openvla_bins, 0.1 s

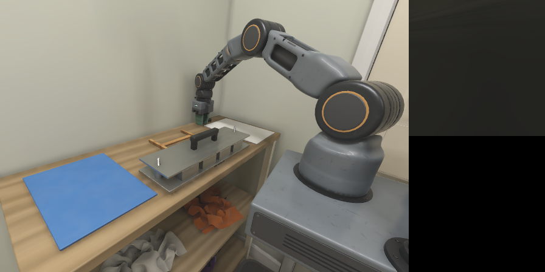R -12 -70 918, -8 92 39, 65 -25 72, 27. Base. Camera 1164, 7 -92 -38

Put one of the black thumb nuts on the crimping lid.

129 119 123 128 122 125 57 128 128 128
